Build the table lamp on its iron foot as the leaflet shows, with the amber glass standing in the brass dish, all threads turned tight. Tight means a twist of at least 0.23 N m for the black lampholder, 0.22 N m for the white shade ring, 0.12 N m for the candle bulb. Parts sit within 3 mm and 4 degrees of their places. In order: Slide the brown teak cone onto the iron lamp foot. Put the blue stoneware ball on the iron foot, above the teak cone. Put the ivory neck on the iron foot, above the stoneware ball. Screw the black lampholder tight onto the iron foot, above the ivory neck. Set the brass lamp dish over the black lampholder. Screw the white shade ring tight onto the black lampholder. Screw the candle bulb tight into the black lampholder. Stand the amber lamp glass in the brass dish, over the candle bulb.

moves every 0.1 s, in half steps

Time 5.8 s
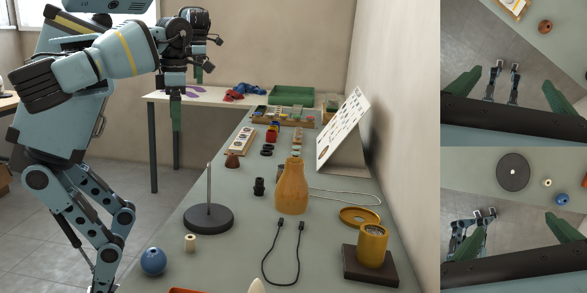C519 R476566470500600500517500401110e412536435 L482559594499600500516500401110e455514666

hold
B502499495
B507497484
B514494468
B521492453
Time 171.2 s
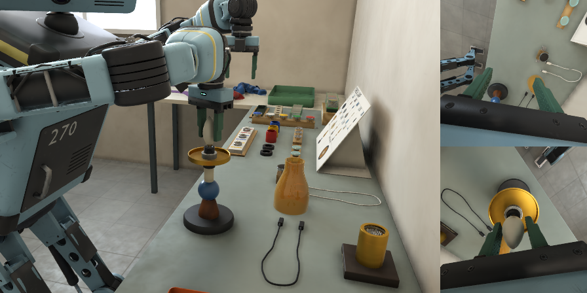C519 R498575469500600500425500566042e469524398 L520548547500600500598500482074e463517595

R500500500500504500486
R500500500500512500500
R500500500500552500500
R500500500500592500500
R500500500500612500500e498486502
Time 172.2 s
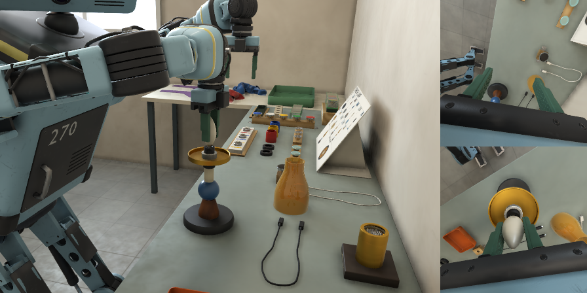C519 R498575469500600500556500583033e468520398 L520548547500600500598500482074e464517595

R499502504502618500500
R499502504500618500500e495482503
R499502504500616500500
R499502504500614498500e497482504
R501502504500614498500
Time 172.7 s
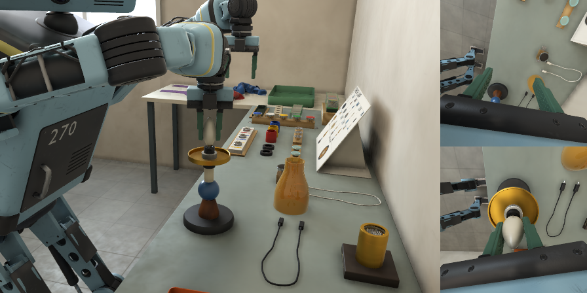C519 R498575469500600500600500490033e467515399 L520548547500600500598500482074e463517595

R501502504500618498500e493478505
R501502504500618498500
R503502505500616498500e492472511
R504502503500616498500
R504502503498618498500
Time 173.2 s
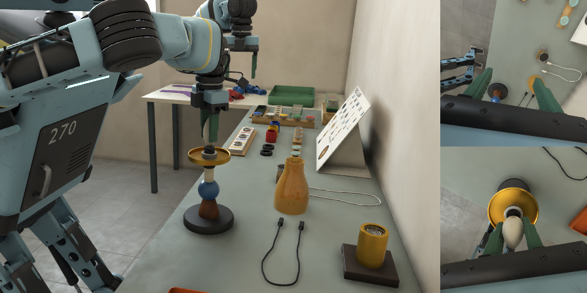C519 R498575469500600501538501408033e465509400 L519548547500600500598500482074e463517595

R504502503498618500500e489474512
R504502501498616500500
R504504501498616500500e487472514
R504504499498616500500
R504504499498618500500e486470520
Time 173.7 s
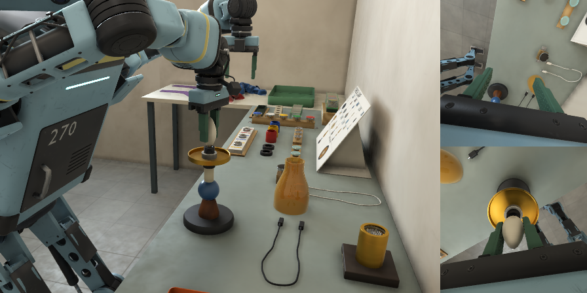C519 R498575470500600501437501422033e463502403 L519548547500600500598500482074e463517595

R504504499498618500500
R502504498498618500500
R503504496498608500500e483472523
R503504496498568500500
R503504496498526500500
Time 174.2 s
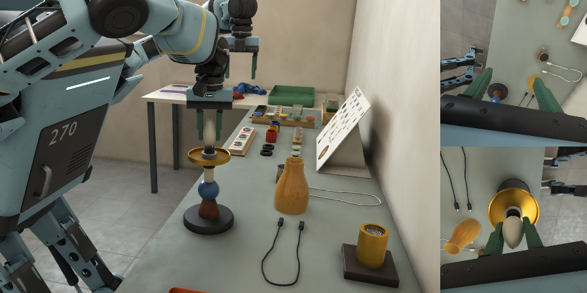C519 R498575470500600500400500505033e459495408 L520549547500600500598500482074e464517595

hold
hold
R500500500500500500500
hold
hold
hold
